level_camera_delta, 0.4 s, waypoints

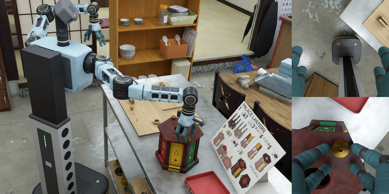R 227 916 1176, 0 100 -1, -63 0 -77, 31, tips 18 -24 131, 19 24 131, -19 23 131, -19 -23 131. L -304 772 1970, 0 100 0, 87 0 -49, 112, tips 19 66 131, 19 -66 131, -19 -66 131, -19 66 131. Base. Camera 1126, 2 52 86, 100 -5 0

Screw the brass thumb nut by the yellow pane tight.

R497500482500378500501i500500500m500500500r500500500 L500500500 B500500500
